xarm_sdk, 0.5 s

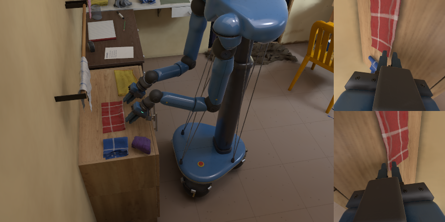R 559 -3 842, 69 0 -72, 72 0 69, 16. L 560 163 841, 70 0 -71, -71 0 -70, 16. Base. Camera 578 1391 2124, -13 -70 -71, -98 18 1
right.set_servo_cartesian([559.0, -2.6, 841.7, 136.0, 0.0, 89.7])
right.set_gripper_position(145)
left.set_servo_cartesian([559.6, 163.4, 841.1, -135.6, 0.2, -90.2])
left.set_gripper_position(146)
base.move(0.0, 0.0, 0.0)

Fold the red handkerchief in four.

right.set_servo_cartesian([553.4, -48.7, 870.9, 140.2, -1.0, 88.7])
right.set_gripper_position(362)
left.set_servo_cartesian([567.4, 149.0, 869.8, -143.0, -7.1, -78.2])
left.set_gripper_position(453)
base.move(-0.1, 0.0, 0.0)
